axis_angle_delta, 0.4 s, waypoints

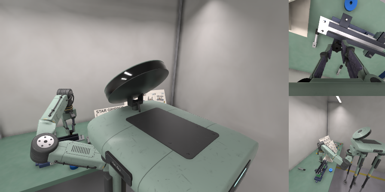R 670 120 1024, 0 0 -100, -9 100 0, 26. Base. Camera -287 359 1580, 69 -64 -33, -67 -74 3

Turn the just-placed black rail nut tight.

position: -0.1 0.1 0.0; rotation: 0.00 0.00 -1.00 52.4; gripper: 0.0
base: 0.0 0.0 0.0
